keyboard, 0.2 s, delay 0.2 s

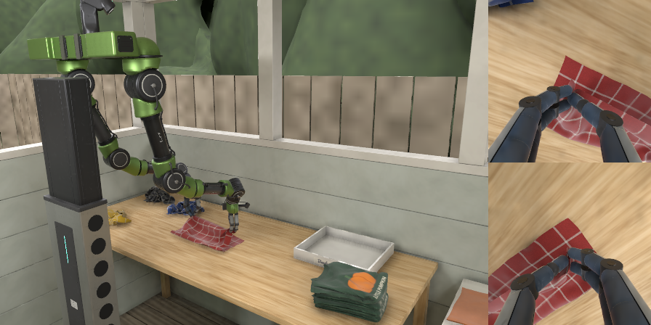R -73 788 1806, 0 100 -1, 26 -1 -96, 0, tips 0 -10 146, 12 6 147, -12 6 147. L -291 784 2014, -1 100 1, 93 1 -36, 0, tips 0 6 146, 12 -5 147, -12 -5 147. Base. Camera 1659, -1 25 97, 100 2 0

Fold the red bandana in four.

R> d2 f12 w3 L> d2 f13 w4
